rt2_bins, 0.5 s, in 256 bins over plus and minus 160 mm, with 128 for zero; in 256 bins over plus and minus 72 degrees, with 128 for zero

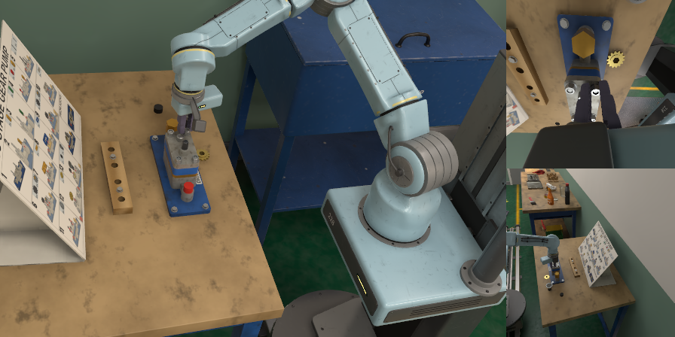R 495 -257 101, 0 0 -100, -97 -26 0, 12. Camera 821 788 1071, -32 -65 -69, -94 28 17

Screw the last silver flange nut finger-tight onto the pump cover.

0 126 126 128 128 128 84 255
